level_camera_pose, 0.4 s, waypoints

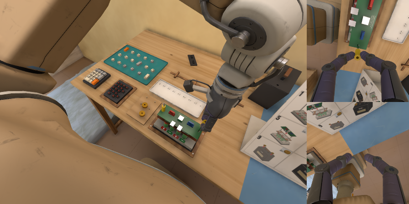R 378 302 4, 0 100 0, 42 0 -91, 25, tips 0 -21 146, 0 21 147. L 151 354 172, 0 100 -2, 34 2 94, 8, tips 0 12 146, 0 -13 147. Base. Head 35 56. Camera 524, 0 83 56, 100 0 0
R594576251500600500542500409025t500500500i500500500 L538589293500600498534502594008t500500500i500500500 B500500500 E500500

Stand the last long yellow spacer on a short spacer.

R595576251500600500542500409025 L538591293500600498534502594000t500495498i500509497
